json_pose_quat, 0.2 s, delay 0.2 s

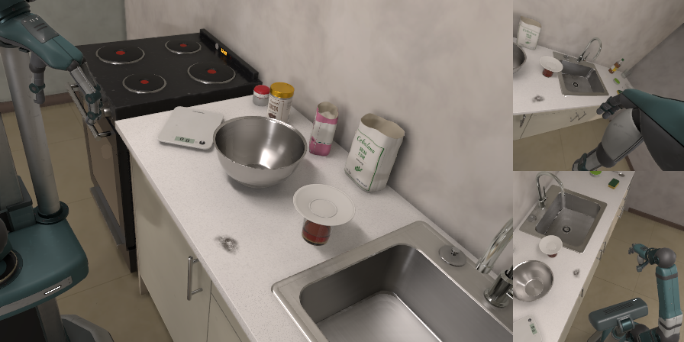R 278 173 430, -1 1 -100, 83 55 0, 85, tips 15 -3 124, 21 95 125, 4 97 125. Camera 919 13 797, -60 53 -60, 59 80 11
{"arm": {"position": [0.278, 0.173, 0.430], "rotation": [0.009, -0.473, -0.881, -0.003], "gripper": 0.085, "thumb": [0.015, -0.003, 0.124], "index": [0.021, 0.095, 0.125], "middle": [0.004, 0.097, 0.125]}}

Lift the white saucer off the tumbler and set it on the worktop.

{"arm": {"position": [0.290, 0.210, 0.402], "rotation": [0.088, -0.551, -0.829, -0.034], "gripper": 0.051, "thumb": [0.015, 0.016, 0.125], "index": [0.021, 0.079, 0.126], "middle": [0.004, 0.080, 0.125]}}
